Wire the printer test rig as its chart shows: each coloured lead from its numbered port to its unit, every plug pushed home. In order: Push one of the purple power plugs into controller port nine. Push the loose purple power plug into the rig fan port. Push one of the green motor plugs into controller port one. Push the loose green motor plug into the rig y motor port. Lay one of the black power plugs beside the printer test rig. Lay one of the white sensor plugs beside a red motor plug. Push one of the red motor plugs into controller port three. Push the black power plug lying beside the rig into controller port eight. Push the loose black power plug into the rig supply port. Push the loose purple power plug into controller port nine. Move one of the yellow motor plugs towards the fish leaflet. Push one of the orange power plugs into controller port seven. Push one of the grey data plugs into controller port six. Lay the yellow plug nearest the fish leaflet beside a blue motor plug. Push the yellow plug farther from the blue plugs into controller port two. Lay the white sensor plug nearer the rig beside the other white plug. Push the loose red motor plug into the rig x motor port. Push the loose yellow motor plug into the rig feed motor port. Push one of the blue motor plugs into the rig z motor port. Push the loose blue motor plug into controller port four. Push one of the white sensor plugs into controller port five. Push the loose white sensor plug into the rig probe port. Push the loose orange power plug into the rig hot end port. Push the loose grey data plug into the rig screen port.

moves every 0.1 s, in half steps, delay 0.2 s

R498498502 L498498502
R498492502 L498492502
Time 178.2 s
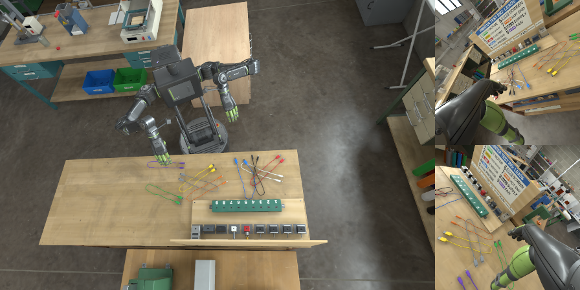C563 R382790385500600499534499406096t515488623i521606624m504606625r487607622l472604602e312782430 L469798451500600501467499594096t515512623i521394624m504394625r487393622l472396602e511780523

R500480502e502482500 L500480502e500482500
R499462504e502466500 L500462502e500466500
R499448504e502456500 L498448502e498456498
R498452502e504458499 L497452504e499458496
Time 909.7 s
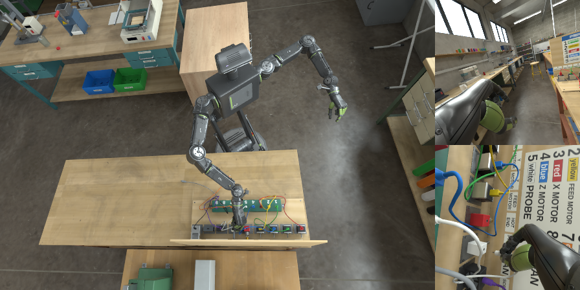C563 R470841290444567452564498423000t516538624i523548625m507553625r490543556l478542551e427776376 L624815438483579441453547575020t515478624i515428625m507456574r490460566l479461559e596777555

R496494499522500484500
R496496499522500484500
R496496499522502484500
R496496499522502484500
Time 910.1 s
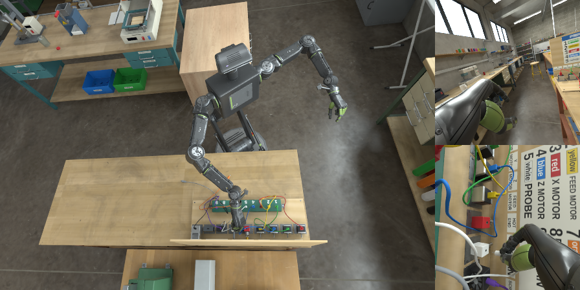C563 R471841290451579463563503423000t516539624i523548625m507553625r490543556l478542551e426776376 L624815438483579441453547575020t515478624i515428625m507456574r490460566l479461559e596777555

R496496499522500484500
R496496499519500486500
R496498501512500492500
R498498502505500497500
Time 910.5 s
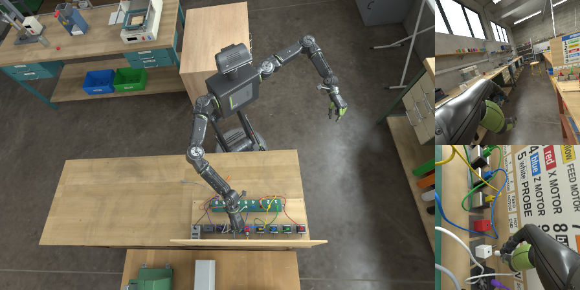C563 R470841290460589477564508423000t516539624i523548625m507553625r490543556l478542551e426776376 L624815438483579441453547575020t515478624i515428625m507456574r490460566l479461559e596777555

L498498502
hold
hold
R498504502502500498500
R496508501503500496500
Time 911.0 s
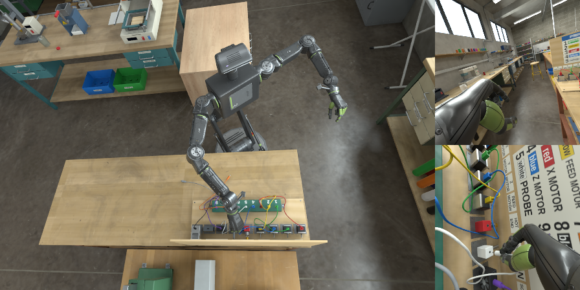C563 R470842290462590479564509423000t516539624i523548625m507553625r490543556l478542551e426777376 L624815438483579441453547575020t515478624i515428625m507456574r490460566l479461559e596777555

R496506501503500496500
hold
hold
hold
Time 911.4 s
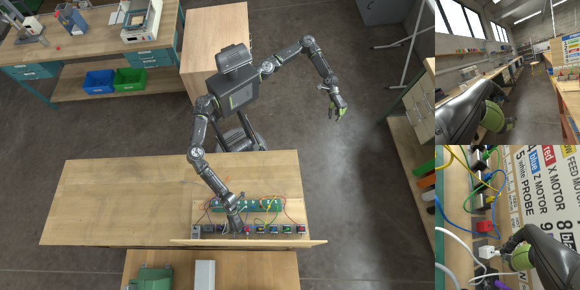C563 R470843290463591480564509424000t516539624i523548625m507553625r490543556l478542551e426778376 L624815438483579441453547575020t515478624i515428625m507456574r490460566l479461559e596777555

R500500502498500500500
R500502502
R497506504
R497508504
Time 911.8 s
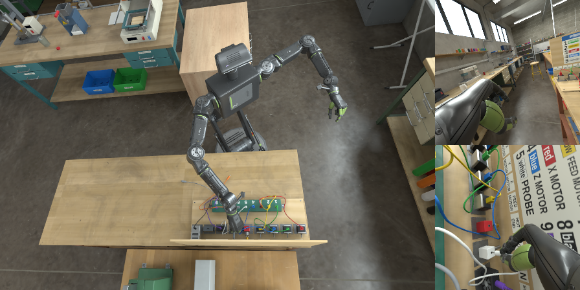C563 R470843290463591480564509424000t516539624i523548625m507553625r490543556l478542551e426778376 L624815438483579441453547575020t515478624i515428625m507456574r490460566l479461559e596777555

R495510503
R495508503
R497506504
Rt500512496i499496498m499494497
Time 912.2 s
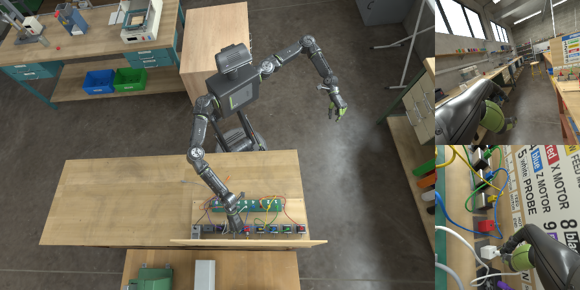C563 R470845291463591480564509424000t516538624i523548625m507553625r490543556l478542551e426779376 L624815438483579441453547575020t515478624i515428625m507456574r490460566l479461559e596777555

R498504502t501513495m499493497
Rt501514495i498495498
hold
R498504502
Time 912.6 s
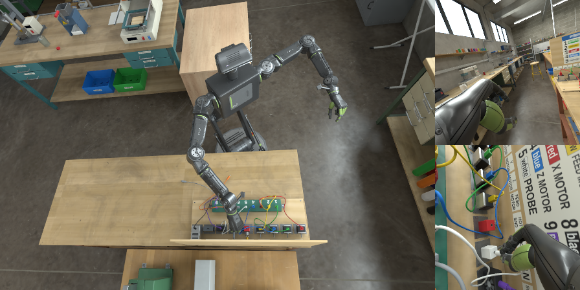C563 R470846291463591480564509424000t516539624i523548624m506552625r490543556l478542551e426779376 L624815438483579440453547575020t515478624i515428625m507456574r490460566l479461559e596777555

R496510501
R495518503
R495524503
R493528503
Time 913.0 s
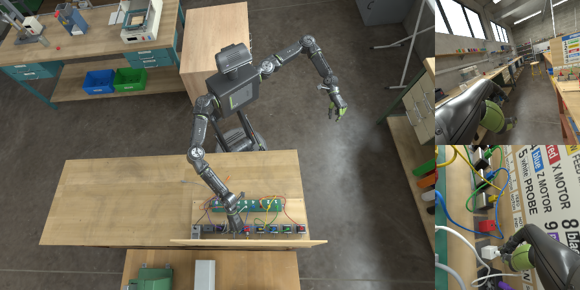C563 R470846291464591480564508424000t516539624i523548625m506552625r490543556l478542551e426779376 L624815438483579440453547575020t515478624i515428625m507456574r490460566l479461559e596777555

R493532503
R493536505 L496498497
R493530503
hold
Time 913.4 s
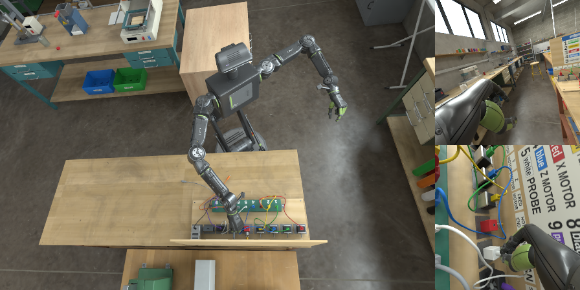C563 R471848291464591479564507424000t516538624i523547624m506551624r490543556l478542551e427781376 L624815438483579440453547575020t515478624i515428625m507456574r490460566l479461559e596777555

R493518503e504496501
R494508501e502490502
R496500501e500496500
R496496501
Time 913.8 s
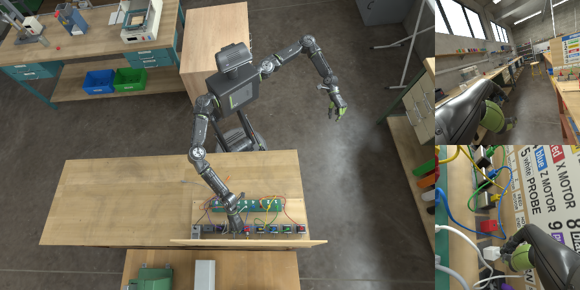C563 R471848291464591479564508424000t516538624i523547624m506551624r490543556l478542551e427780376 L624815438483579440453547575020t515478624i515428625m507456574r490460566l479461559e596777555

R496496501
hold
Rt500509497i499497499m500496498
Rm500495498
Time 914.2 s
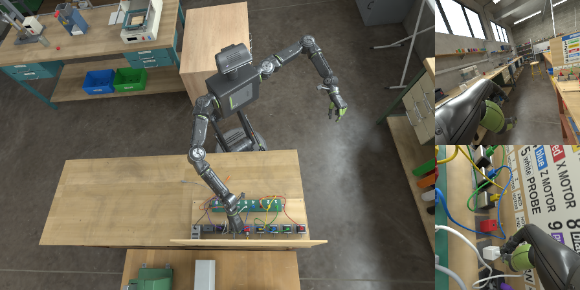C563 R470848291463591480564509424000t516539624i523548625m506552625r490543556l478542551e427780376 L624815438483579441453547575020t515478624i515428625m507456574r490460566l479461559e596777555

Ri499497499m500495498
Rt500504498i500502500m500500499r500499502l501499501
Rt499495500i501510501m500508500r500496504l501498505
Rt499490500i501512500m500513500r500498508
Rt499488501i501513500m500512500r500499507
R500498502t499492500i500512500l500500502
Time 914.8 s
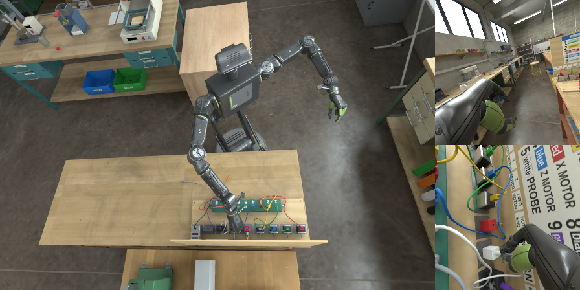C563 R470848291463591480564509424000t516538624i523550625m506555625r490541558l479541553e427779376 L624815438483579441453547575020t515478624i515428625m507456574r490460566l479461559e596777555

R500498502t500497500i500507500r500500502l500500502
Rr500500501
Rr500500501l500500502
hold
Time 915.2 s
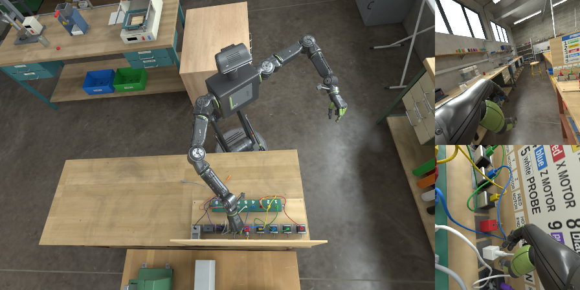C563 R470848291463591480564509424024t515527624i524566625m506567625r490540566l478540558e427779376 L624815438483579441453547575020t515478624i515428625m507456574r490460566l479461559e596777555

Rl500499501
R502492502
R507484506
R518468512
R523456517
R524446521
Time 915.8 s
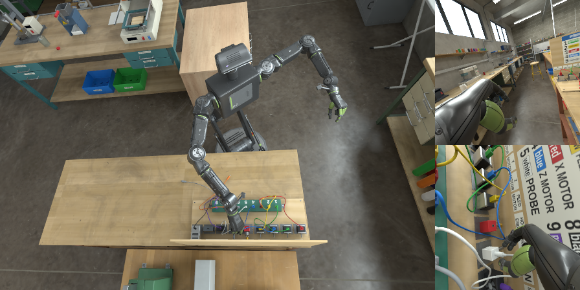C563 R472846291463591480564509424024t515527624i524566625m506567625r490540566l478539559e427778376 L624815438483579441453547575020t515478624i515428625m507456574r490460566l479461559e596777555

R519440526500500498500
R510436529501502486500
R501440527504506470500e451476510
R487468514505506464500
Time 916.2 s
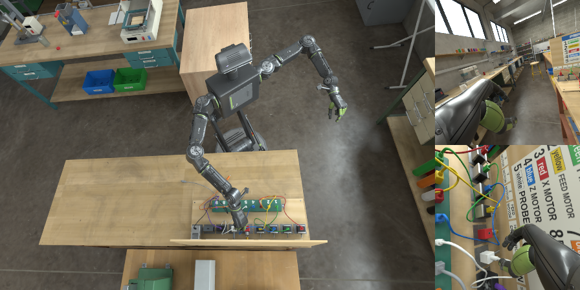C563 R477834296465591480564507424024t515527624i524566625m506567625r490540566l478539559e423772376 L624815438483579441453547575020t515478624i515428625m507456574r490460566l479461559e596777555

R479496504504504462500
R473498521504502462500
R472484545504502462500
R471474561504502462500
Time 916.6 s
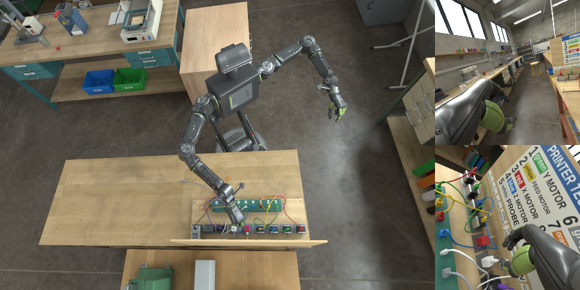C563 R476829299486597483562495422024t515527624i524566625m506567625r490540566l478539559e414772379 L624815438483579440453547575020t515478624i515428625m507456574r490460566l479461559e596777555

R472472566502500462500
R472474566502498462500
R472476564503496464500
R473478562501496464500
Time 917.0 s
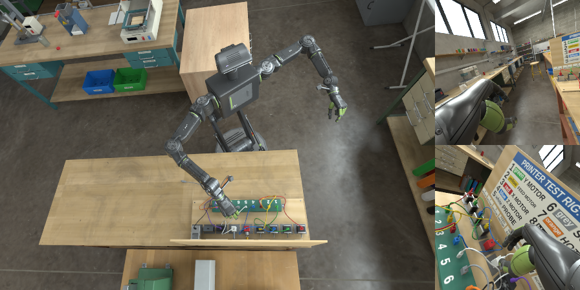C563 R471824311517597484557477421024t515527624i524566625m506567625r490540566l478539559e390775390 L624814438483579440453547575020t515478624i515428625m507456574r490460566l479461559e596777555

R475478562502494462500
R474478564501492464500
R474478564499492465500
R478480559500492469500
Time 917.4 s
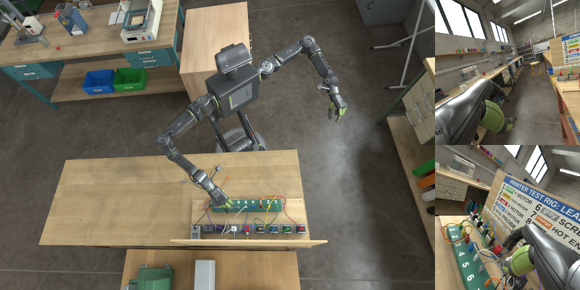C563 R466820325543589487552463423024t515527624i524566625m506567625r490540566l478539559e376778403 L624815438483579441453547575020t515478624i515428625m507456574r490460566l479461559e596777555

R479482551501494478500
R490488531500496488500
hold
R502498502
